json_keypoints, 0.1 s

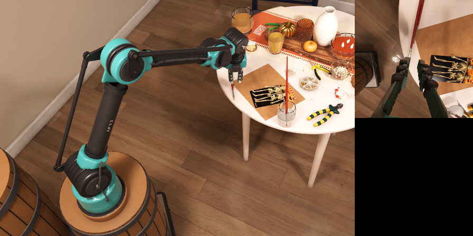R 860 281 108, 4 15 -99, 97 -23 0, 19. Camera 509 -806 1339, 4 62 -79, 96 -23 -13
{"arm": {"points": [855.1, 262.8, 226.7, 840.8, 285.1, 108.1, 878.3, 276.1, 108.1]}}

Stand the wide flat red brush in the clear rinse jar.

{"arm": {"points": [852.3, 291.4, 186.1, 834.9, 302.8, 66.4, 872.5, 294.1, 66.3]}}
